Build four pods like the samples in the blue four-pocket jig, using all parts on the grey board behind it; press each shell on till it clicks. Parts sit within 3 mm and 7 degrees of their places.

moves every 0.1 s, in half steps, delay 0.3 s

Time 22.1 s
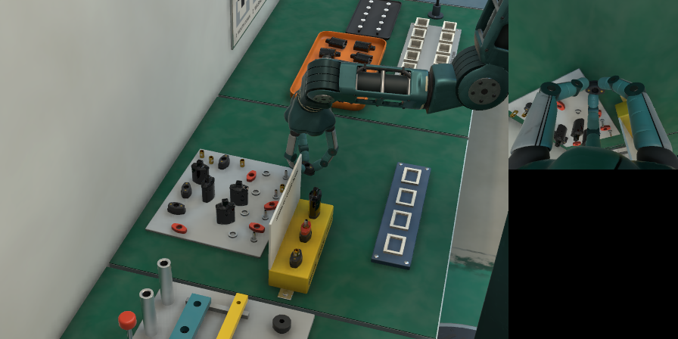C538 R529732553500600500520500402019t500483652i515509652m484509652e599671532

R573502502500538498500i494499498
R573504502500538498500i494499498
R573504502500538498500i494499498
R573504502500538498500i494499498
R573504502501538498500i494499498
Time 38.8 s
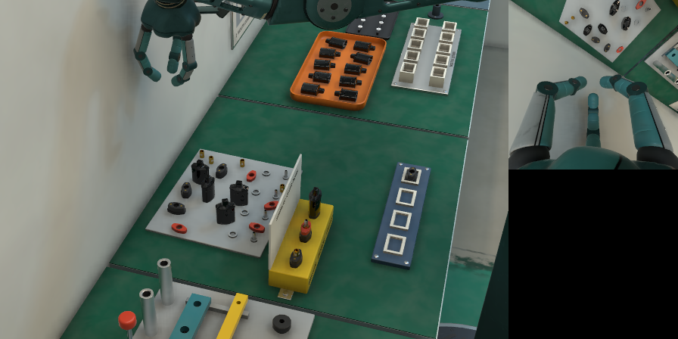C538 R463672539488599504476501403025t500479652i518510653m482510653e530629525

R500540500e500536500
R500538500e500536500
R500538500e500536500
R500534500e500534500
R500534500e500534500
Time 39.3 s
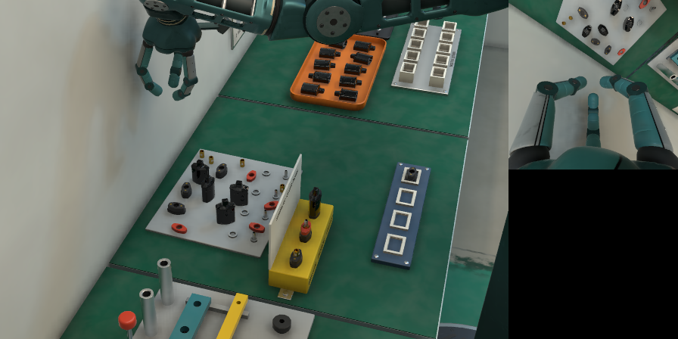C538 R463682539488599504476501403025t500479652i518510653m482510653e530638525

R500534500e500536500
R500534500e500536500
R500534500e500536500
R502536500500502500500e500536500
R502538500e500538500
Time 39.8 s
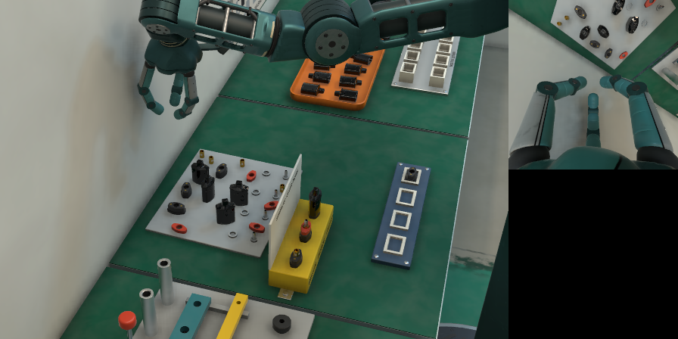C538 R463691539488599504476501403025t500479652i518510653m482510653e530646525

R500540500e500540500
R500542500e500544500
R500542500e500544500
R500546500e500546500
R500546500e500546500
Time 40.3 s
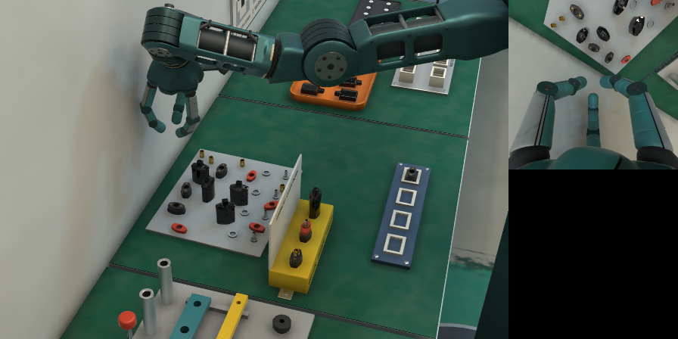C538 R463701539488599504475501403025t500479652i518510653m482510653e530656525

R500546500e500546500
R500544500e500546500
R500544500e500546500
R500544502e500546500
R500540502e500544500
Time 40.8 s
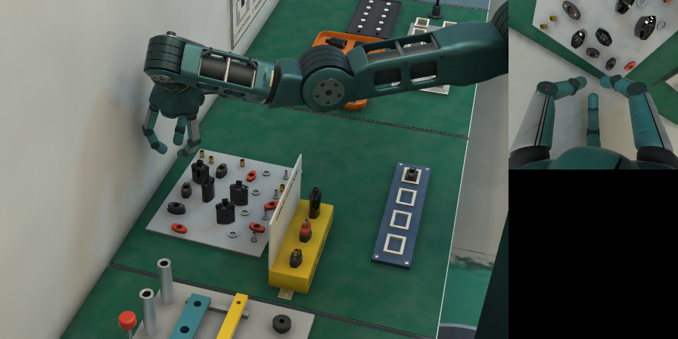C538 R463713539488599504475501403025t500479652i518510653m482510653e530668525

R500530500e500536500
R500518500e500522500
hold
hold
hold
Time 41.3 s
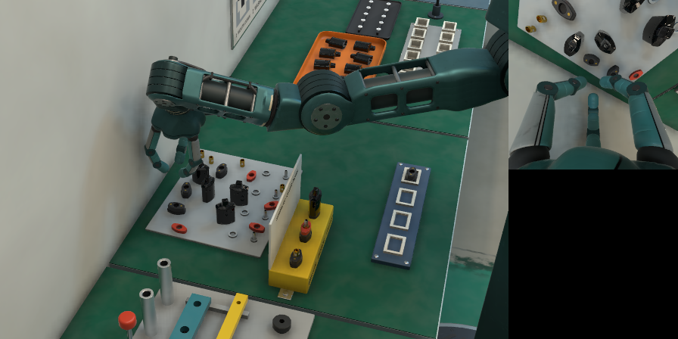C538 R463724539488599504475501403025t500479652i518510653m482510653e530680525

hold
hold
hold
R502494500e500496500
R502484500e500486500
R500472500e500474500
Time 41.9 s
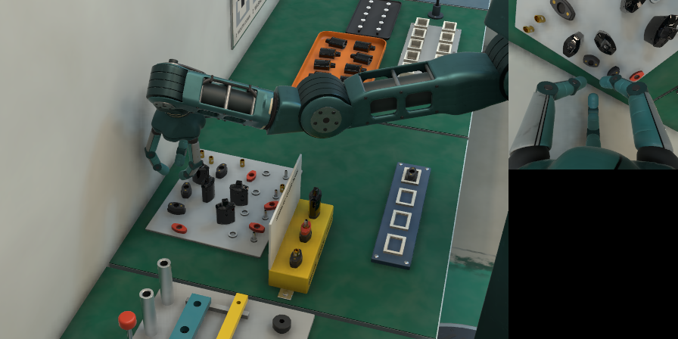C538 R463724539488599504475501403025t500479652i518510653m482510653e530680525

R500464500e500466500
R500454500e500458500
R500450500e500454500
R500456500e500458500
R500464500e500464500
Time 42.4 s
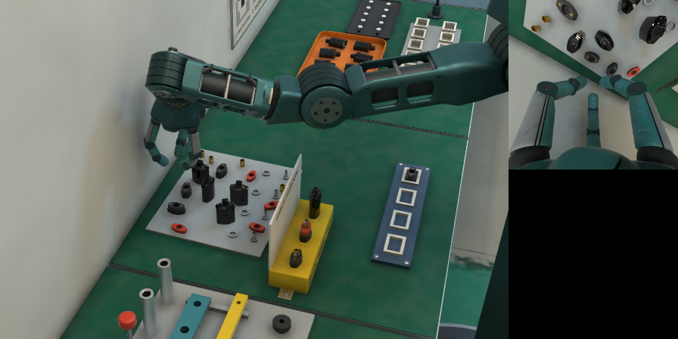C538 R463718539489599504475501403025t500479652i518510653m482510653e530675525

R500470500e500468500
R500468500e500468500
R500466500e500466500
R500466500e502466501
R500462500e502462501
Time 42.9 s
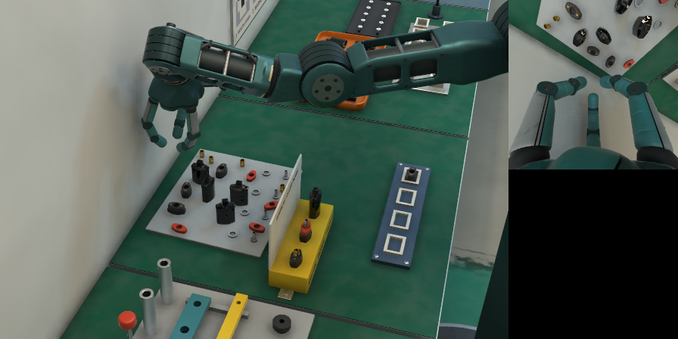C538 R463707539488599504475501403025t500479652i518510653m482510653e530665525

R500462500e502462501
R500462500e502462501
R500462500e500462500
R500464502e500466500
R502468501e500470500
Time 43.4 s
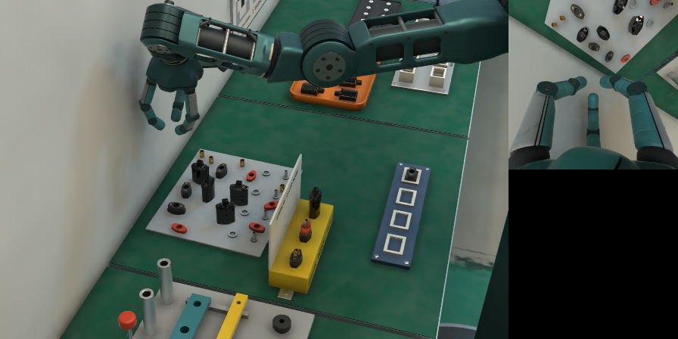C538 R463696539488599504475501403025t500479652i518510653m482510653e530653525

R502466500e502466500
R500458500e500458500
R500460500e500460500
R500460500e500460500
R500464500e500462500
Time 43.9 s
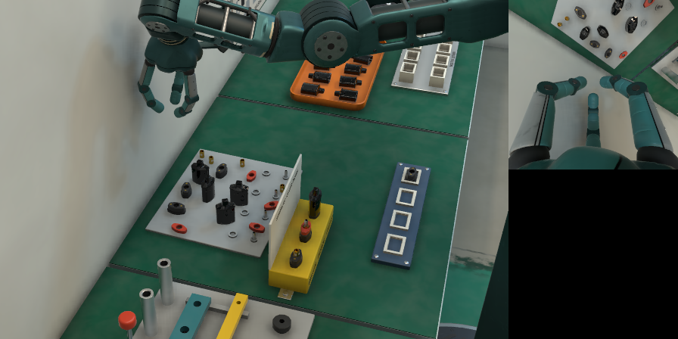C538 R463687539488599504475501403025t500479652i518510653m482510653e530646525

R500462500e500462500
R500466500e502464501
R500474500e502468500
R500488500e502480500
hold
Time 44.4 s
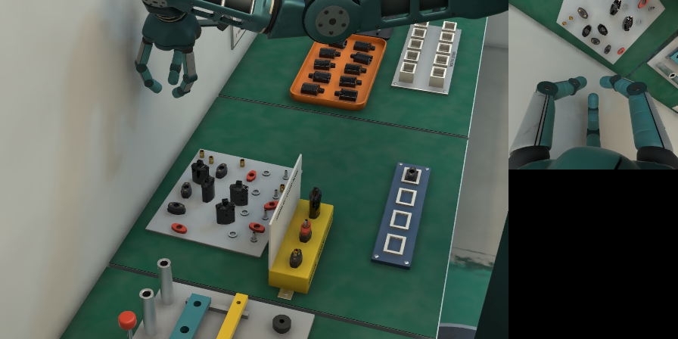C538 R463676539488599504475501403025t500479652i518510653m482510653e530633525

hold
hold
hold
hold
R502502501500494500500
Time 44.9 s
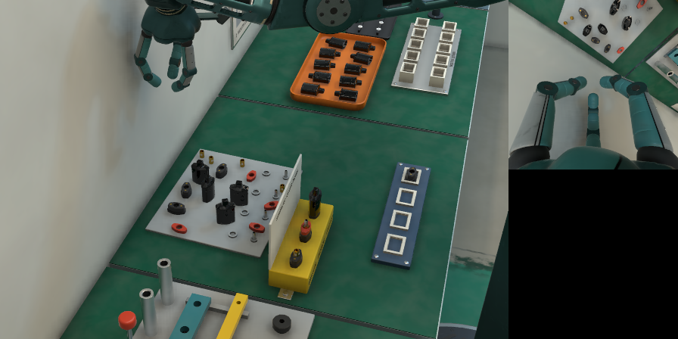C538 R463675539488599504475501403025t500479652i518510653m482510653e530630525

R502508501500490498500
R503520503501484498500
R502530501501478498500
R504540501503472497500
R504542501503470497500
R504546501501468496500
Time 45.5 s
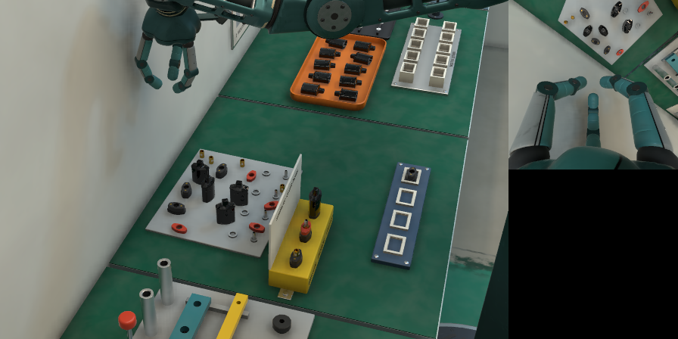C538 R463677540489599503482501402025t500479652i518510653m482510653e531634525

R503546503501468496500
R503546503501468498500
R502546501501468498500
R504548501501468498500
R504548501501466498500
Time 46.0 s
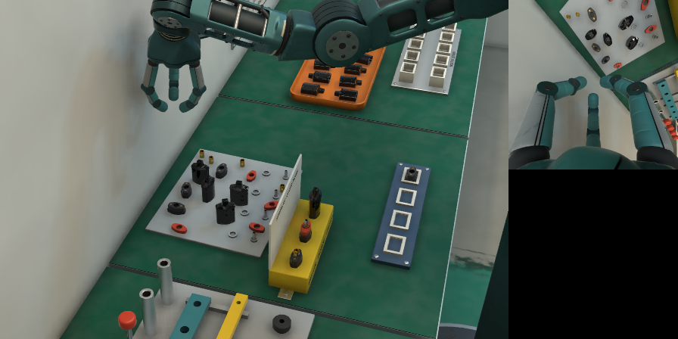C538 R464690540492600502513503401025t500479652i518510653m482510653e536649526

R505546503501466498500
R503546503501468496500
R503546503501468496500
R502546501500468498500
R504548501500468498500
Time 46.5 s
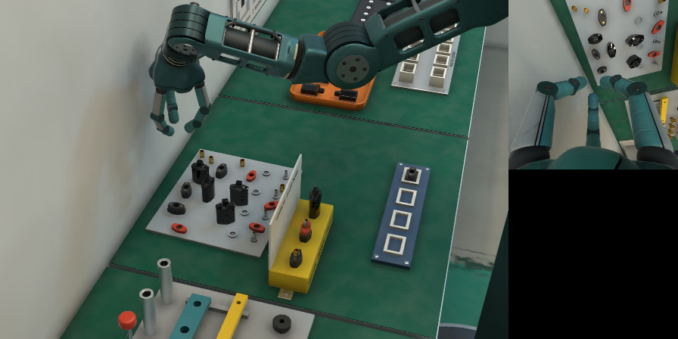C538 R465701540494600502540504408025t500479652i518510653m482510653e540658527

R504546501500466498500
R502546501500466498500
R503544503500470498500
R503538503500474498500
R502534501500476498500
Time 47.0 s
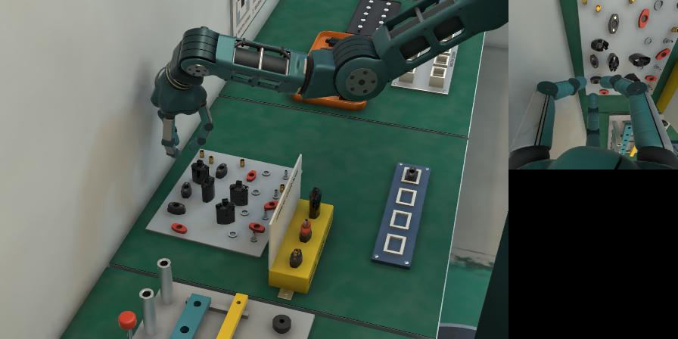C538 R466713541497600501565502424025t500479652i518510653m482510653e545665529

R502524500500482498500
R502516500500490500500
R502508500500496500500
hold
hold
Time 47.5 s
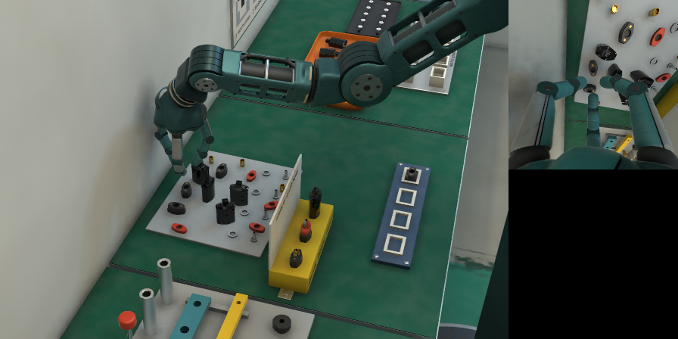C538 R467723541500600500582500442025t500479652i518510653m482510653e548669531

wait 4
R498506500
R498514500
R499522502
R500530502
R500536500
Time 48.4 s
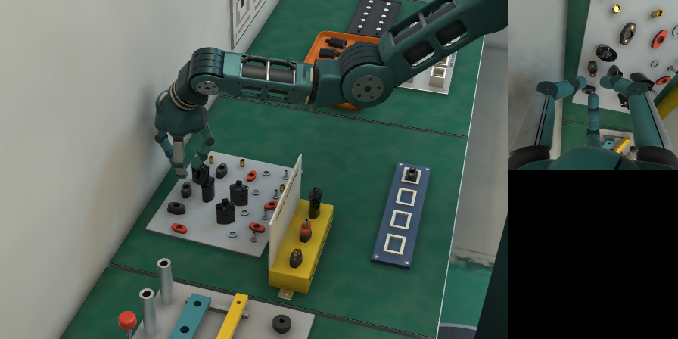C538 R467725541500600500582500443025t500479652i518510653m482510653e547668531

R500540500
R500536500
R500530500
R500522500
R500514500
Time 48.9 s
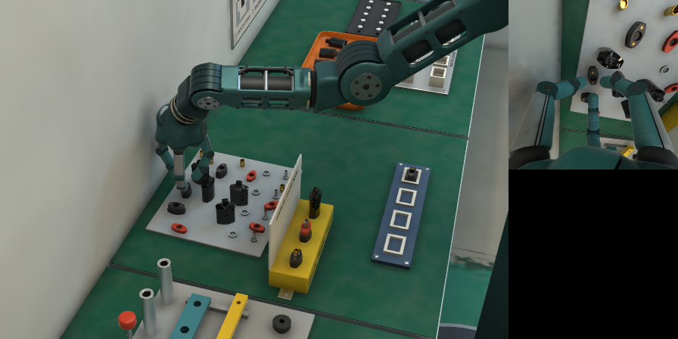C538 R467734541500600500582500443025t500479652i518510653m482510653e547667531

R500508500
hold
hold
Rt500502500i497499500m503498500
Rt500505500i496497500m505497500
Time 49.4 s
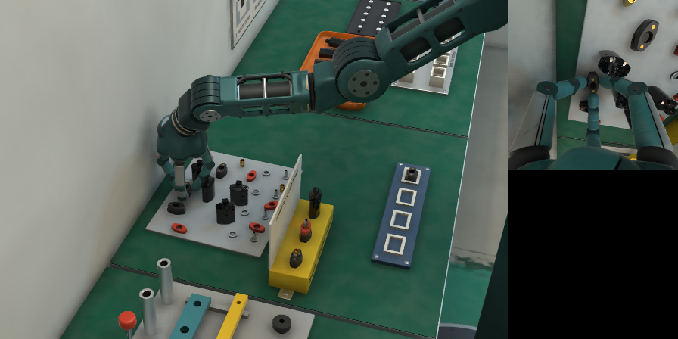C538 R467739541500600500582500443025t500479652i518510653m482510653e546666531

hold
Rt500499500i498499500m505497500
Rt500502498i495497497m504497497
Rt500506497i492495495m508496495
Ri493496496m505497496
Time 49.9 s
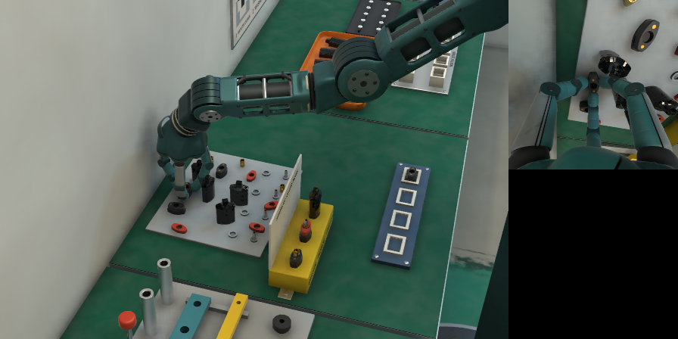C538 R467739541500600500582500443020t500481653i516509653m485509654e546666531

Ri494496497m504498498
hold
Ri494496497
Ri494495498
Ri494495497
Ri494495497
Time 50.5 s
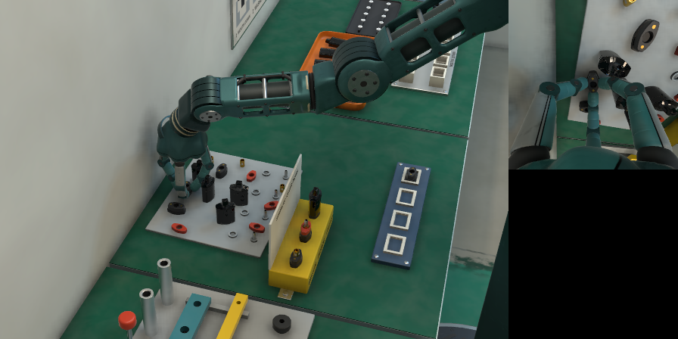C538 R467739541500600500582500443016t500482652i515509652m488507651e546666531

R500496500i494495497
R500484500i494495497
R500468500i494495497m503497499
R504448501i494494497
R514434505i494494497
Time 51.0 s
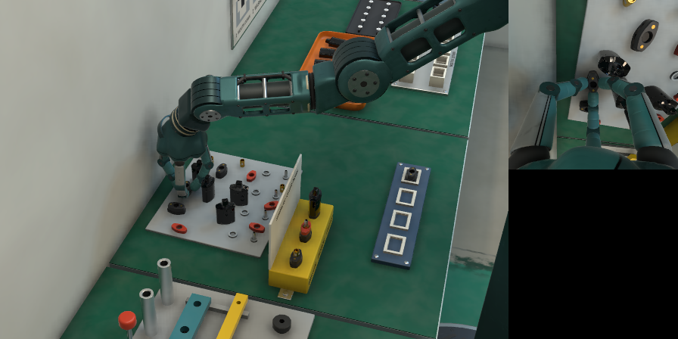C538 R467738541500600500582500443016t500482652i515509652m488507651e546666531

R548446517500502500500i495495497m502498499
R579464528500504500500t500506498i494494497m503497498
R600482531500506498500i494494497m503497498
R604488530500508498500i494494496m503497498
R605496525500508498500i494494496m503497498
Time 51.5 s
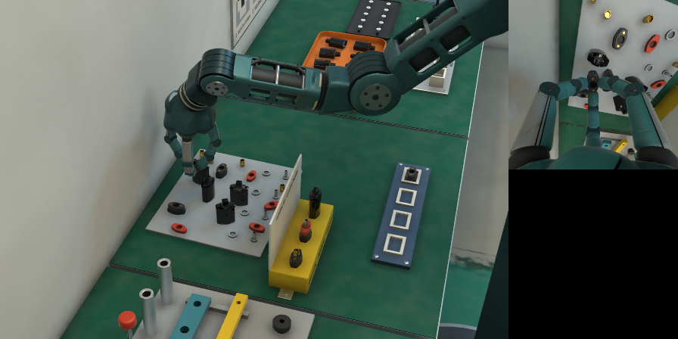C538 R476724544499600500582501442016t500482652i515509652m487507652e556678532

R606500521501506498500i494493496m502498498
R609502514501506498500i495494497m502498499
R607504508501508498500i495494497m502498499
R608506504501508498500i495494497m502498499
R607508500501508498500i495493497m502497499
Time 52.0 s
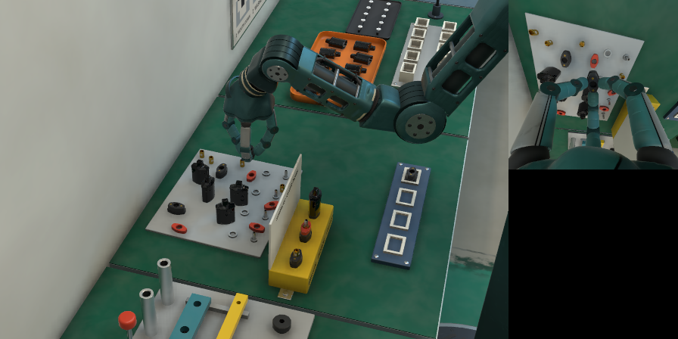C538 R501722550499600501578502438016t500482652i515509652m487507652e574690534

R606508496500508498500i495493497m502497499
R607510490500508498500i495493497m502497499
R605512484501508498500i495493497m502497499
R604514478501506498500i495493497m502498499
R602516472500506498500i495493497m502498499
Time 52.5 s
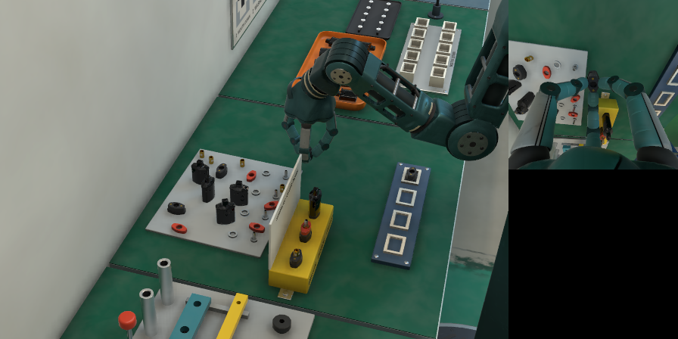C538 R529724550499600501574502432017t500482652i515509652m487507652e598698532

R601516468500508498500i495493496m502498499
R598520465500508498500i494493496m502498499
R594522462502506500500i495493497m502498499
R580526466502504500500i495493497m502497499
R563526472500504498500i495494497m501498499
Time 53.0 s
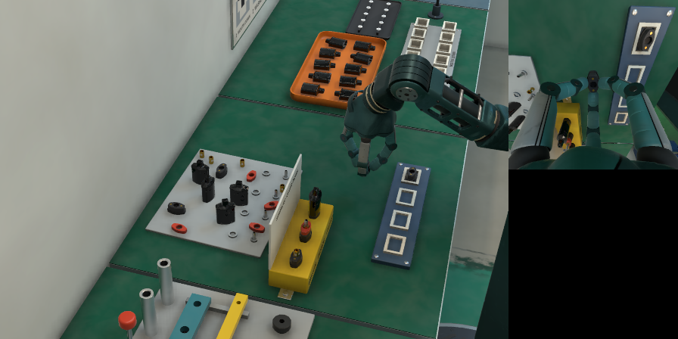C538 R557727543499600502569502428017t500482652i515509652m487507652e626699531

R540526480i496495497m501498499
R522524488t500504498i496495498m500498499
R509516496i496495498m500498500
Rt500505498i496495498m501498500
Ri496495498m501498500
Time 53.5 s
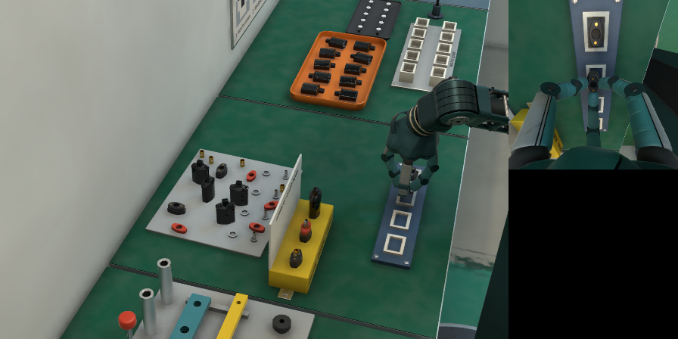C538 R574735535500600503566502425017t500482652i515509652m487508652e646693543

Ri496495498m501498499
Ri496495498m501498499
Ri496495497m501498499
Ri496495497m501498499
Ri496495497m501498499
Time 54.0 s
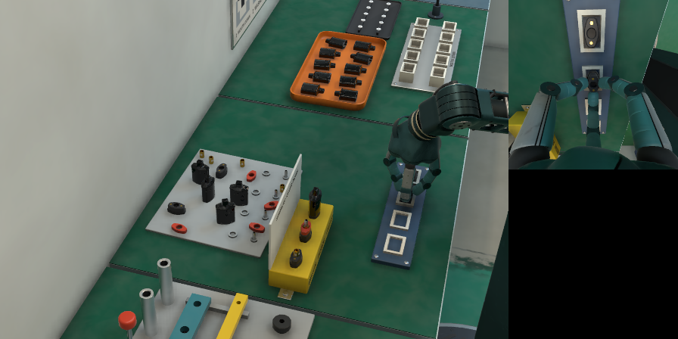C538 R575735535500600503566502425017t500482652i515509653m487508652e646693544

Ri496495498m500498499
Ri496495498m500498500
Ri496495498m501498500
R500502498498502500500i496495498m501498500
R498504499496504501500i496495498m501498499
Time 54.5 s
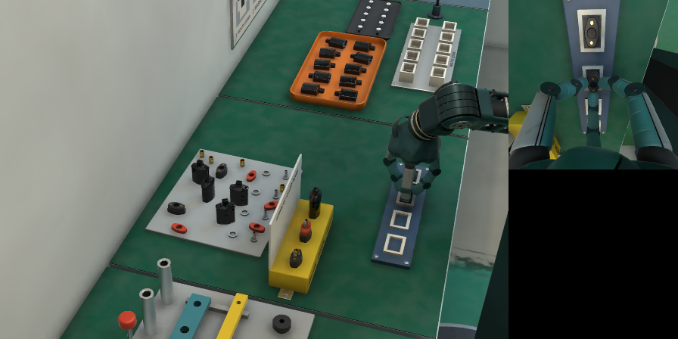C538 R575735535500600503566502425017t500482652i515509652m487508652e646693544

R498506500i496495498m501498499
R500506500i496495498m501498499
R502508500i496495497m500498499
R500506500i496495497m500498499
R500504500i496495497m501498499
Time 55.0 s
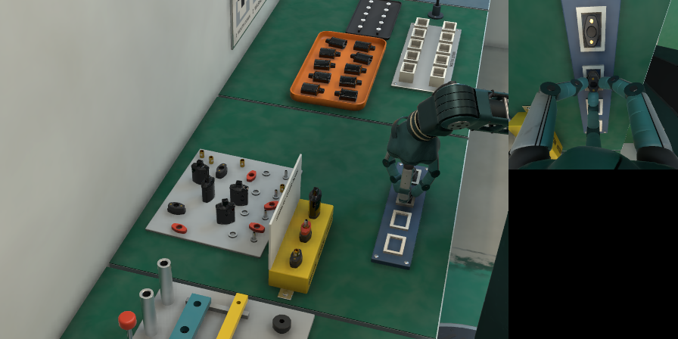C538 R574736535500600501565501424017t500482652i515509652m487508652e646693543

Ri496495498m501498500
Ri496495498m501498500
Ri496495498m501498500
Rt500504498i497496498m500499499
Rt500501500i499499500
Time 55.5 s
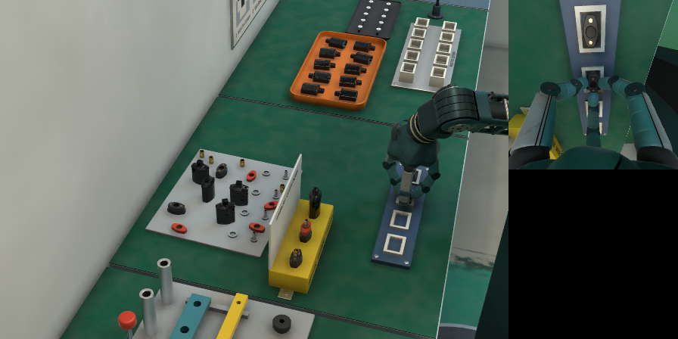C538 R574737535500600501565501424017t500482652i515509652m487508652e647693543

R500498500t500499500i501500500m499500500
Rt500499500i501501500m499501500
Rt500498499i502501499m498501500
Rt500498499i502501499m497502500
Rt500497500i502501500
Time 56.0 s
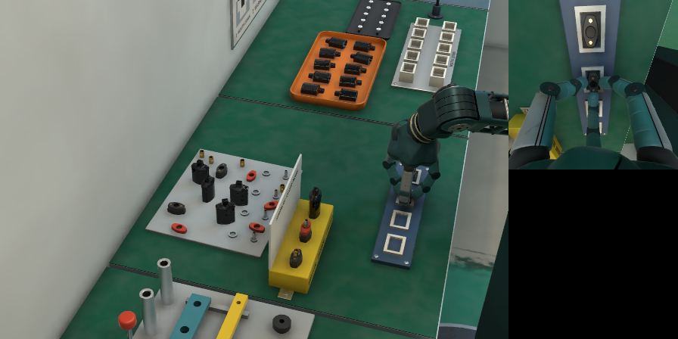C538 R574737535500600501565501424019t500481653i516509653m486508652e647693543

Rt500498500m496502500
hold
hold
hold
R500486500
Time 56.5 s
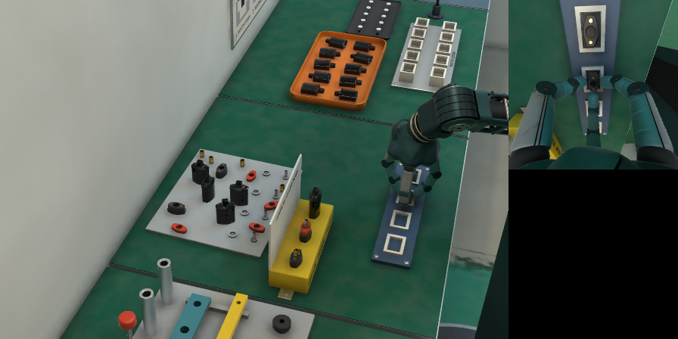C538 R574737535500600501565501424026t500478652i519511652m482510652e647693543

R496470501
R477460508
R452460516t500501500i498499500m502499500
R426466527t500504500i496498500m503498500
R409476533
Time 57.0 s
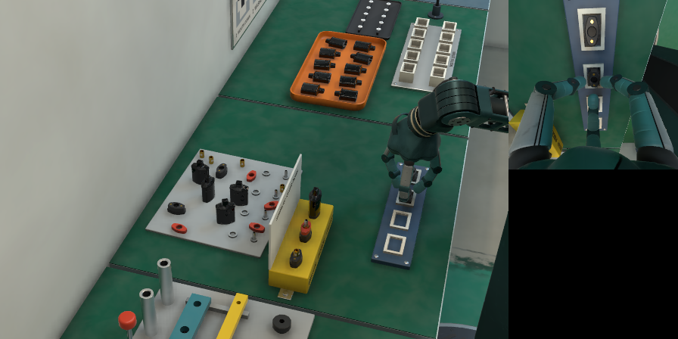C538 R574733535500600501565501424027t500478652i519511652m481511652e646693543

R402484537t500504500i496498500m504498500
R400488537t500504500
R400490537t500505498i493496496m507496497
R400492537t500500501i499499500m501499500
R400494535t500503499i494497498m505497498
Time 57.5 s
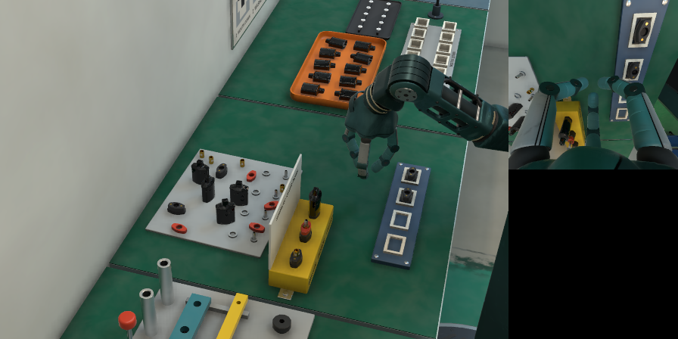C538 R552726543500600501565500424018t500482652i515508652m485509652e625699532

R400496535t500509496i489493494m511494494
R400498535t500501500i499500500m501500500
R402498537499500502500t500497502i505503503m495503503
R402498537
R403500534m496502502
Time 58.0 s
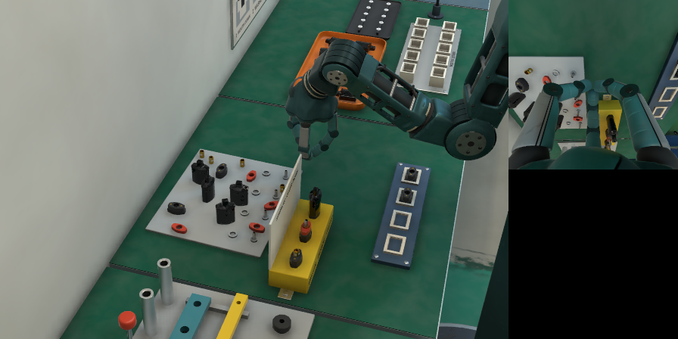C538 R525725553501600501565500424000t500490649i506504649m493504649e597698533

R415500530
R428500524
R447502519500500502500
R466502513
R485500506
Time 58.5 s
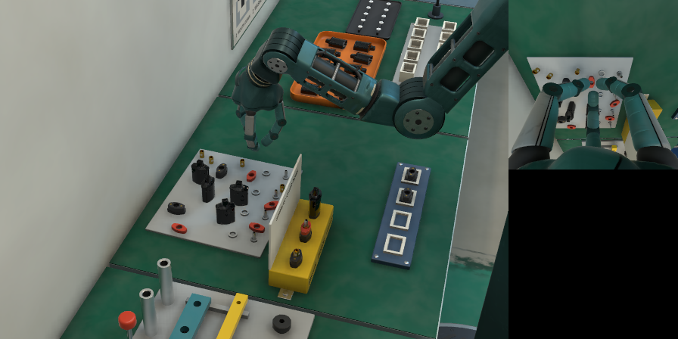C538 R501724562500600500565499424013t500485652i513507653m487508652e575690538

hold
R500500500
hold
hold
hold
hold
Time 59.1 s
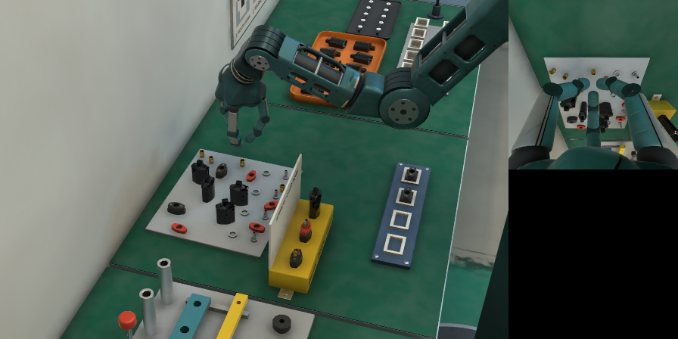C538 R494725564500600500565500424013t500485652i513507653m487508652e568686540

R502506500
R502514500
R500522500
R500528500
R500536502
R500538502
R500536500
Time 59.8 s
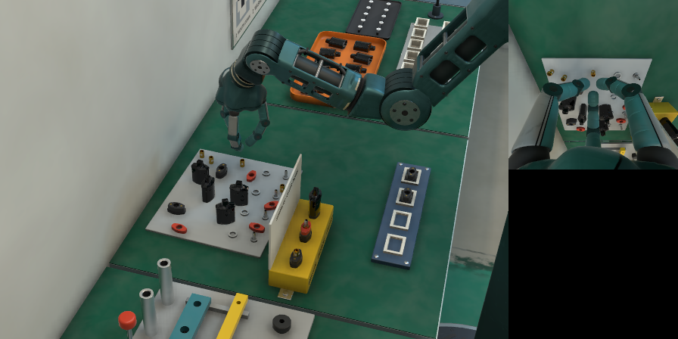C538 R494727564500600500565500424013t500485652i513507653m487508652e569687539

R500530500
R500522500
R500516500
hold
hold
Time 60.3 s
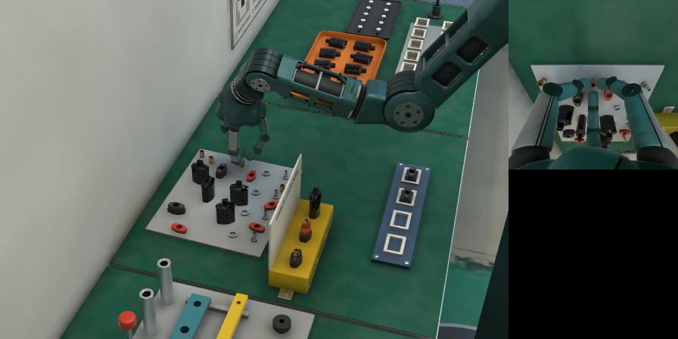C538 R494737564500600500565500424013t500485652i513507653m487508652e570688539

hold
Rt500505500i495497500m504498500
hold
Rt500505500m504498500
Rt500501499i498499499m501499499
Rt500502498i496498497m504498498
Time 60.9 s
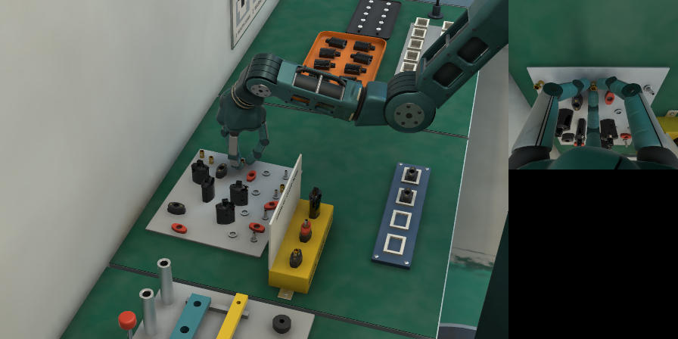C538 R494739564500600500565500424012t500486653i512507653m487507652e570688539

hold
Rm503498498
hold
hold
R502486500
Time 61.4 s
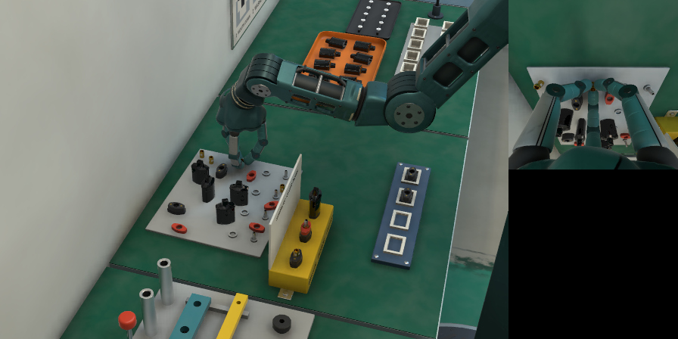C538 R494739564500600500565500424007t500488652i509505652m489506653e570688539

R508470498
R531462490
R557462480
R580468472
R593474468
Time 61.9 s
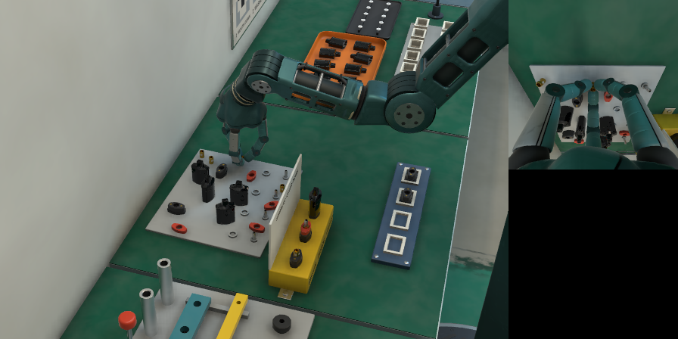C538 R495736564500600500565500424007t500488652i509505652m489506652e571688539

R601480468
R603484466
R603490466
R603492466
R605494466
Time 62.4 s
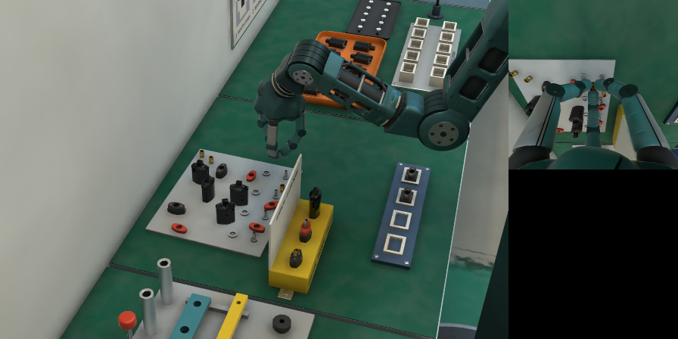C538 R518727556499600500565501424007t500488652i509505652m489506652e592697534

R605498466
R602502464
R603504466
R601506466
R599512467
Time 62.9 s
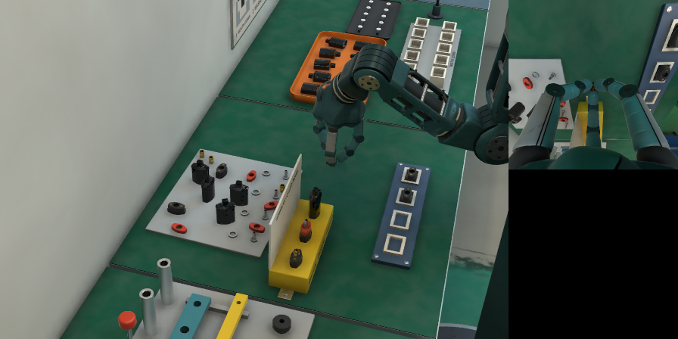C538 R546725547499600500565501424007t500488652i509505652m489506652e618700531

R585518470
R570522476500500498500
R546524484
R523526492
R508518498
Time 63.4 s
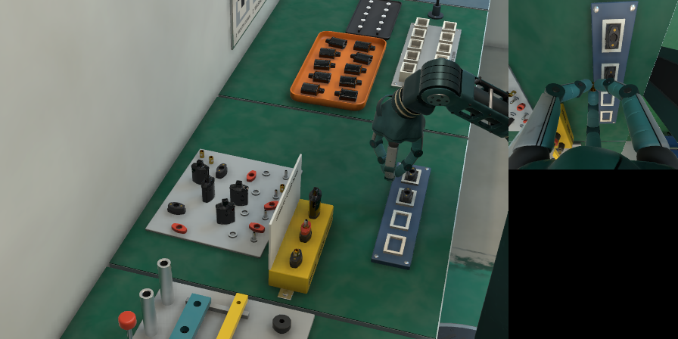C538 R569728539499600500565501424007t500488652i509505652m489506652e641696536

R502506500t500503499i498498499m502497499
hold
hold
hold
hold
